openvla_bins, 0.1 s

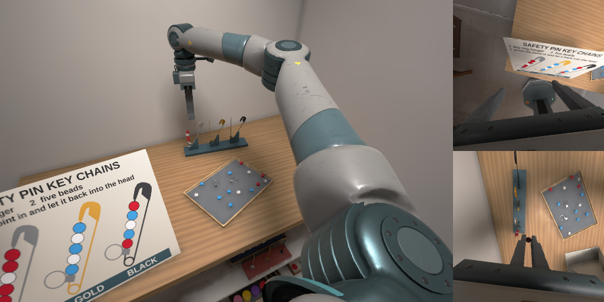R -133 -136 799, 0 81 59, 17 58 -80, 14. L -404 92 259, 0 80 60, 67 -44 59, 128. Base. Head -48 37. Camera 1402, 0 -80 -60

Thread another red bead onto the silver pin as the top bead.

124 128 134 128 126 127 22 128 128 128 128 128 128 255 128 128 128 128 128
